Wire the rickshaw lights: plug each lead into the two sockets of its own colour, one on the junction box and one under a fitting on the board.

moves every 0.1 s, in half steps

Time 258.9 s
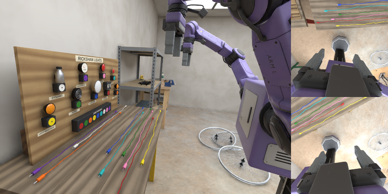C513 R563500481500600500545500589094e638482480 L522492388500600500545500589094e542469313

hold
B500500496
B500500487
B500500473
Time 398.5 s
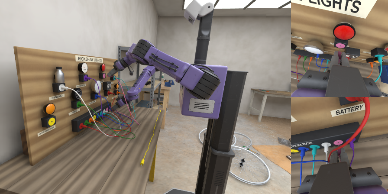C513 R437592512425564517522500598012e521500548 L433525507425564516521501598012e495488417

R500500500
hold
hold
R518500496
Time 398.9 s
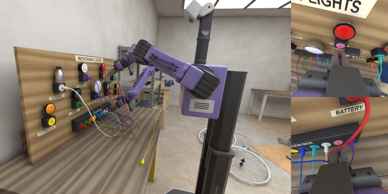C513 R437592513425564517522500598012e521500548 L433525507425564516521501598012e495488417

R543498491
R569496486
R581492486
R586490489e522482520
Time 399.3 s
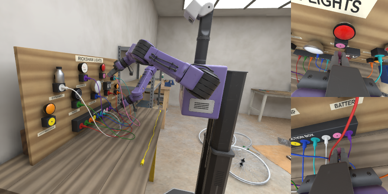C513 R447591511425564517522500598012e523497550 L433525507425564516521500598012e495488417

R584486493
R550482506500500500500
R504478520
R456480527
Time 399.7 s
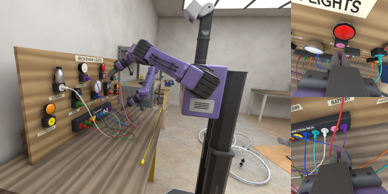C513 R457588511425564517522500598012e528494554 L433525507425564516521501598012e495488417

R430488526
R418502516
R417514504
R433522491e466532474
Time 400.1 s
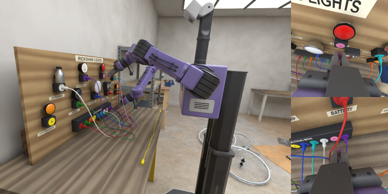C513 R443588515425564517522500598012e525495551 L433525507425564516521501598012e495488417

R452526483
R475522485
R490512490 L500500500
hold
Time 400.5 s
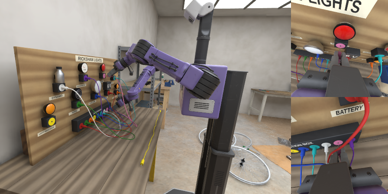C513 R437592512425564517522500598012e521500548 L433525507425564516521500598012e495488417

hold
R500500500
hold
hold
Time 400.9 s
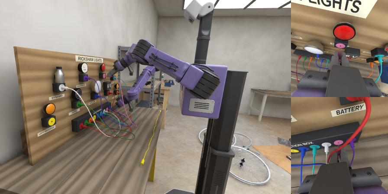C513 R437592512425564517522500598012e521500548 L433525507425564516521501598012e495488417

hold
R492500502 L492500502
R484500503 L484500503
R475500505 L476500505
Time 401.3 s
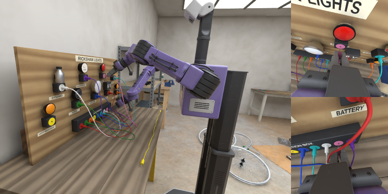C513 R436592513425564517522500598012e520500548 L432525507425564516521500598012e495489417

R471500506 L473500505
R467498509 L467500507
R465500509 L465502507
R461502510 L463504507
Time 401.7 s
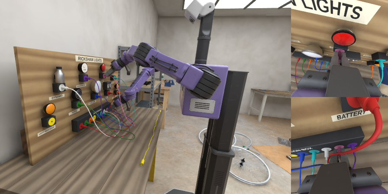C513 R432592513426565516522500598012e519501546 L428525508425565516521501598012e495491420

R459504510 L461506508
R461506510 L465508507
R465508507 L469508506
R484504503 L486506503
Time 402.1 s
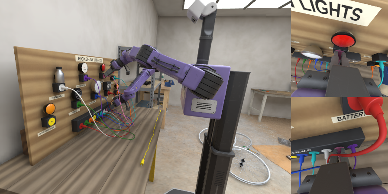C513 R431592514426566517522500598012e519502545 L427525508426565515521501598012e496493422

R500500500 L502502498
R504500499 L505500497
L505500497
R502500500
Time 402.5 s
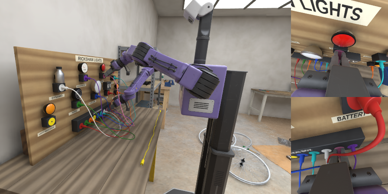C513 R431592514425564517522500598012e519500546 L427525508425564516522500598012e495490419

L504500497
hold
R502500500500500500510 L504500497500500500510
R502500500500500500507 L504500497500500500507
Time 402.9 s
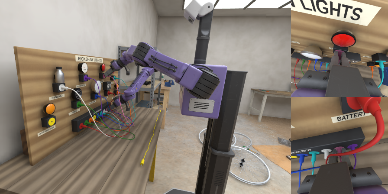C513 R431592514425564517522500598022e519500546 L427525508425564516522500598017e495491419

hold
hold
R504498499 L506498499
R527486495e513490514 L529488494
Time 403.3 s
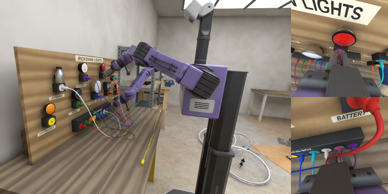C513 R432592514425564517522500598019e519500546 L428525508425564516522500598019e495490419

R557476491 L558474484
R589472488500504500500 L589472468500496500500
R612478490500510500500 L606480450500490500500
R623488494500520500500 L597506425500480500500e505454446
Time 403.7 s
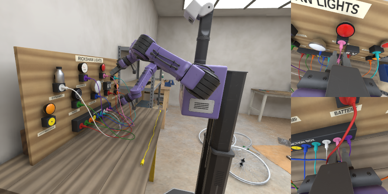C513 R445587512425564518524500597019e524495550 L441521503424563515520500598019e496482412

R624496500500532500500 L576530403500470498500
R622500506500540500500e497480486 L555548389500464498500
R620500509502544500500e490482480 L544556381500462498500
R620500509502544500500 L539558378498460498500
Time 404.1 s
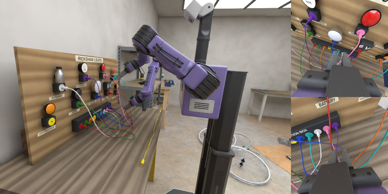C513 R467587512431564533544501590019e525491549 L453527485423563501501500600019e496477402

R618498509502544500500 L539560378498460498500
R614498508500544500500 L539562378500458498500
R606498511500546500500 L537564378500458498500
R595502518500546498500 L539566380500456498500
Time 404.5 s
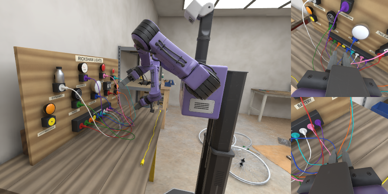C513 R487586514442564550566501575019e522489543 L460538464425564482477500597019e496475395

R585504528502546498500 L542568384498456500500e491508473
R571504547502546498500 L547570387498454500500
R558506564500544500500 L549570390500454498500
R549506580500544500500e529512551 L552570394500454498500
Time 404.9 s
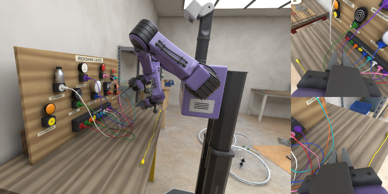C513 R501587521458564564584500554019e522491544 L467550443432564463452500588019e494476390

R544508589500544500500 L553572398500452498500
R545510593500544500500 L556574401498452500500
R547510593500544500503 L556572405498452500503
R553510589500544500500 L557572407500454500500
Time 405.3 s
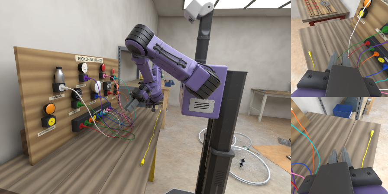C513 R509589538477564573595501530021e529492555 L477563426446564445429500570021e490482387

R558508586502544500500 L557570409500454498500
R566510585502544500500 L558572411500454498500
R572510584502544500500e575510558 L558570413500454498500
R580510586500542500500e587510556 L558570413500454500500
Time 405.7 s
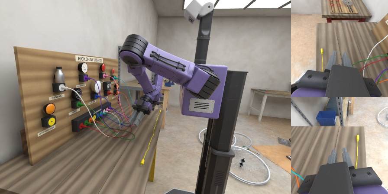C513 R520590553498564577600501503022e541494565 L487576409464564433412500548022e486492382

R585510587500542500500e596508552 L558570411500456500500e487574437
R584512585500534500500e598502544 L556572411500462500500
R581516578502526500500e588500533 L550572415500470500500
R565520560502514500500e566504522 L537564431500482500500
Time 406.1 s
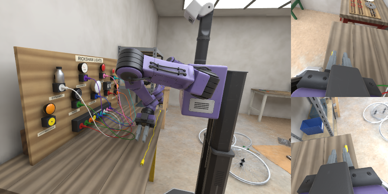C513 R535593568514565575598501481022e559495573 L497589394481564426403500525022e484505370

R549524541 L524552454
R527518521 L512532477
hold
L500504498
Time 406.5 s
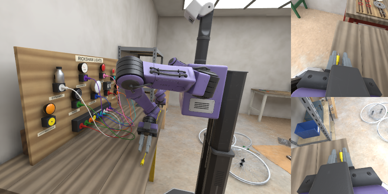C513 R541596574516564575598501478022e564496575 L500596388484564425402500521022e485510367

R500500500
hold
R500504502 L500504500
R500524502 L500524502
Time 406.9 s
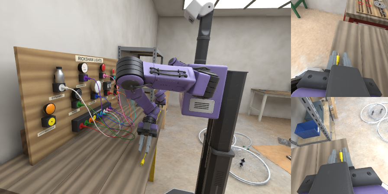C513 R541596574516564575598501478022e563496575 L500596387484564425402500522022e485510367

R500546502 L500548502500498500500
R500554500 L500556500
R498550500 L498550500
R500538500 L500536500
